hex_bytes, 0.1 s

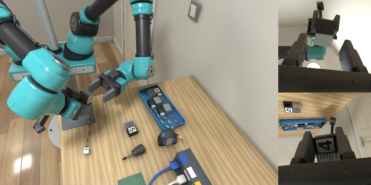R -173 463 387, 32 78 54, -80 -8 60, 40. L -124 458 454, -59 -7 -80, 80 9 -60, 61. Camera 652, 4 70 71, 100 -5 0

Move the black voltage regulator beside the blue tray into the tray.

7FF800801800800800AED7D180084D800800800618
